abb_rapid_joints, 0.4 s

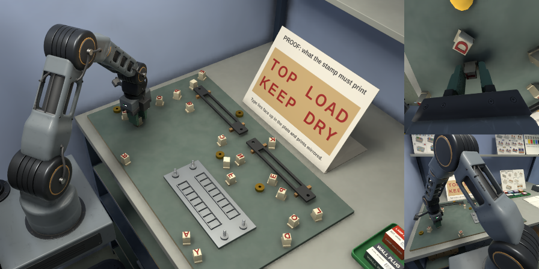R joints -35 35 105 1 40 -79, 433 259 43, -1 1 -100, 92 39 0, 30. Torso joints 504. Base. Camera -12 -851 1070, 39 62 -69, 84 -54 0
MoveAbsJ [-34.6,34.9,104.7,0.7,40.4,-79.0], vmax, fine, tool0;
g_MoveTo 29.5;
Set_torso [504.1];
Set_base [0.0,0.0,0.0];

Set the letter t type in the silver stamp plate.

g_MoveTo 0.6;
Set_base [-0.1,0.0,0.0];
